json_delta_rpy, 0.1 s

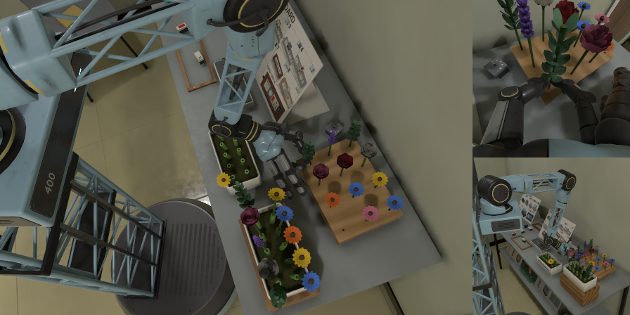R 602 205 90, 78 -20 -59, -22 -97 4, 1, tips 0 -15 175, 30 116 164, 0 10 177, -30 116 164. Camera 568 -251 1094, -16 42 -90, 99 4 -16

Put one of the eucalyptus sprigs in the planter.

{"arm": {"position": {"x": -0.1, "y": 0.0, "z": 13.8}, "grip": 0.00, "index": {"index_x": 0.0, "index_y": -2.5, "index_z": 1.3}, "ring": {"ring_x": 0.0, "ring_y": -2.5, "ring_z": 1.4}}}
